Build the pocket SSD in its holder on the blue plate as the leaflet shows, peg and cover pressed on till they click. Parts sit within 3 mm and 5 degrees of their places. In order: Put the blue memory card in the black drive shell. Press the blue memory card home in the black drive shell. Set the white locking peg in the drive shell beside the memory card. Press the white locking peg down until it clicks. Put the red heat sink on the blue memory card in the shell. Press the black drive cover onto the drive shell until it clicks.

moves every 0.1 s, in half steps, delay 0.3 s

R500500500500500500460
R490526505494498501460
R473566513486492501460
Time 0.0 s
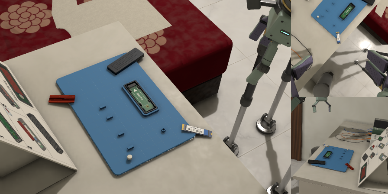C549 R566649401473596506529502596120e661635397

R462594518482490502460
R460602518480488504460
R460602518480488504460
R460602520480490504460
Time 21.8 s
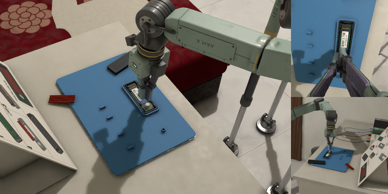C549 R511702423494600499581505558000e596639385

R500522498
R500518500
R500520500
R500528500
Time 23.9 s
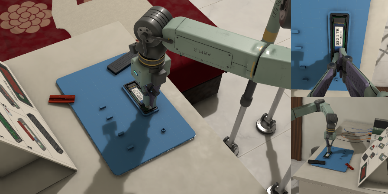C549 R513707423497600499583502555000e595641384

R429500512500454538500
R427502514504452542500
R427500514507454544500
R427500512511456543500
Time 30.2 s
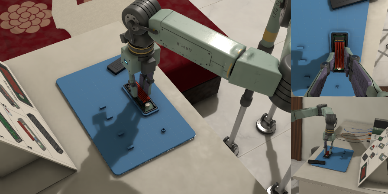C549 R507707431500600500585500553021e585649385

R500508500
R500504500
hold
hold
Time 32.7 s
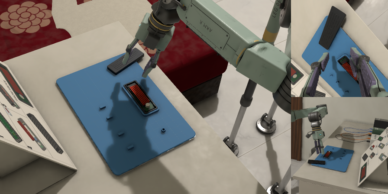C549 R505702451462592498588536471052e588650384

R497496530483528514500
R499498510494510505500
hold
hold
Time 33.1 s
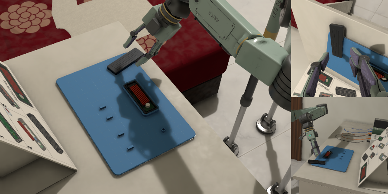C549 R504700462444583498562541434052e586648386

R492506501500500484500
R486512503501500468500
R483514506502500460500
R485514506502500460500
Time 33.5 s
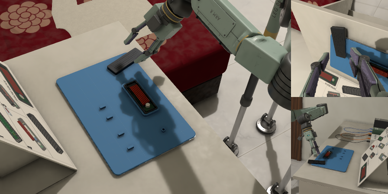C549 R504700463442581498558540430052e585648386

R484514504502500460500
R484514504502500462500
R484514504502498464500
R486516503500500466500
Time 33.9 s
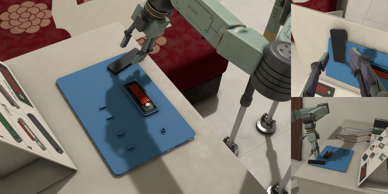C549 R501702464464593499567525430052e575645391

R490518503501500472500
R494520503500500480500
R496522500
R498524500500500498500
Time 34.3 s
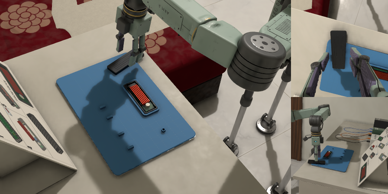C549 R498706465491600500571507430052e564646397

R500516500
R500506500500500500500
hold
hold
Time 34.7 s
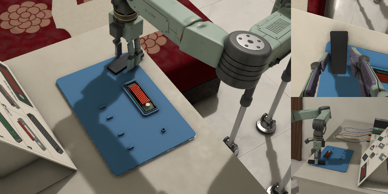C549 R497710465500600500572500430052e560648400

R500500500500500500481
hold
hold
hold
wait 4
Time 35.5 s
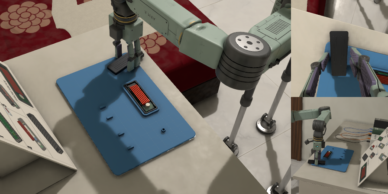C549 R497711465500600500572500430051e560649400

hold
hold
R500496500
R501480494500494500490
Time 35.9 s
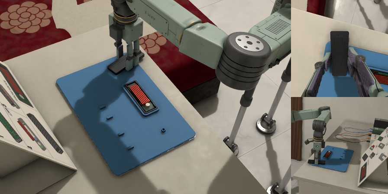C549 R497711465500600500571500430040e560649400

R504464483500484500500
R511462469500466500500
R515472454500446500500
R520486444500426500500
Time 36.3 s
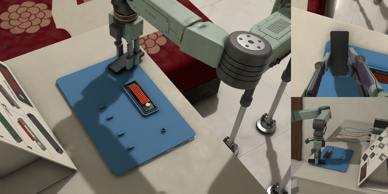C549 R497708464500600500573500432039e560648400

R521494433500410500500
R523498431500402500500
R523500431500404498500
R523502433500414498500
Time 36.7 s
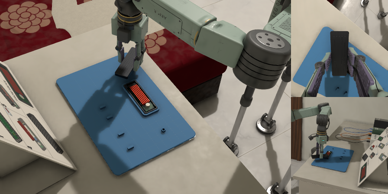C549 R501703454500600500595500469039e568643396

R521504435500426500500
R520508440498448500500
R518512446498468500500
R510508465500486500500
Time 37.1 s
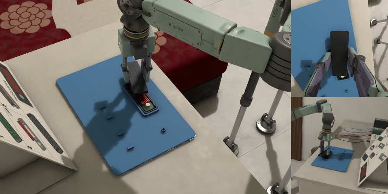C549 R505704440500600501594499534039e579639391

R505504487500496500500
R500500500
hold
hold
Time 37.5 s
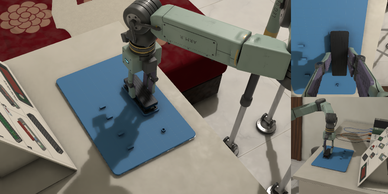C549 R508705430500600500585500553039e587638388

R500506500
R498512500
R498516500
R500512500
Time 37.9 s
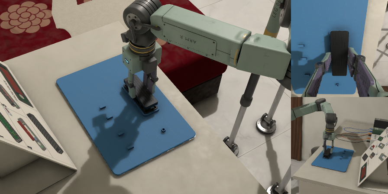C549 R508705431500600500585500553039e587638388

R500508500
R500508500
hold
hold
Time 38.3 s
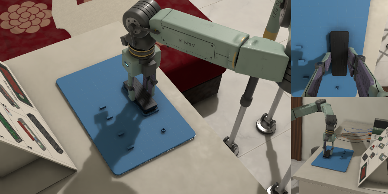C549 R508708430500600500585500553039e587640387

R500508500
R500514500
R498520500
R498524500
R498528500
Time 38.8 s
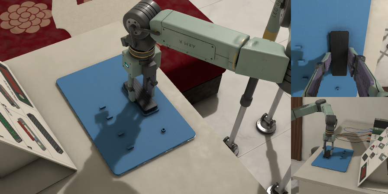C549 R508709430500600500585500553039e587640387

R498528500
hold
R498524500
R498514500
R498506500
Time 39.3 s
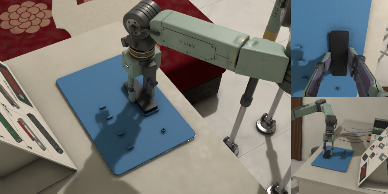C549 R508709430500600500585500553039e587640387

hold
R498504502
hold
hold
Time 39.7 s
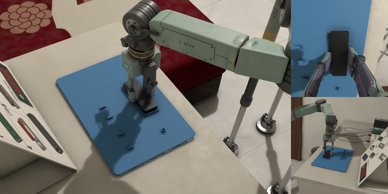C549 R508709430500600500585500553039e587640387

R498504500500500500521
hold
hold
hold
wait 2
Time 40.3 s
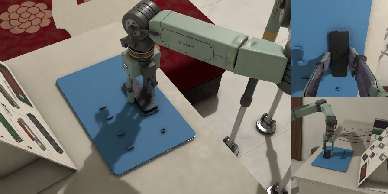C549 R508710430501600500585500553046e587640387

R502490500500500502500
R502470502499500506500
R504456502496500515500
R506452503490500523500
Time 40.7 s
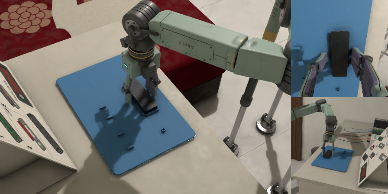C549 R508710430500600500585500553060e587640387

R510456503489500529500e551492489
R513456505488500536500e556516482
R513458505486500540500e561514483
R513458505484500542500
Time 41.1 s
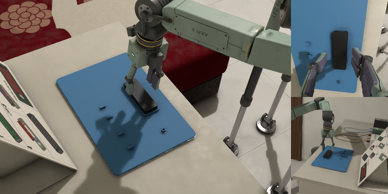C549 R509701431488599495584513552060e592636387

R511456505484500540500
R513458505486500540500
R510466503489502531500
hold
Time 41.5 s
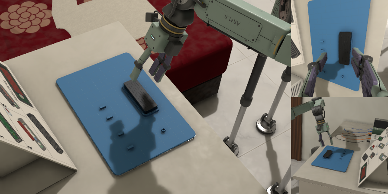C549 R512691432460590485576542550060e605637384

hold
R498502500
hold
hold
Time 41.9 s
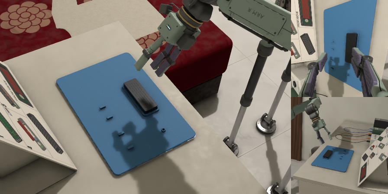C549 R513686432444581480568558546060e614636384

hold
hold
hold
hold
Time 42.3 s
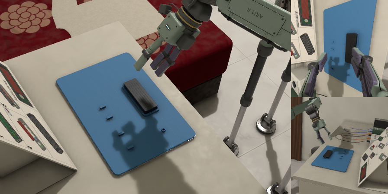C549 R513686432445581480568557546060e614636384

hold
hold
hold
hold
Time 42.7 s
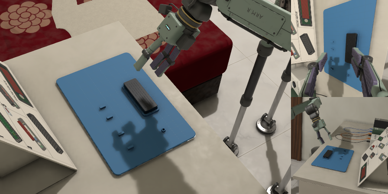C549 R513686432445581480568557546060e614636384

done
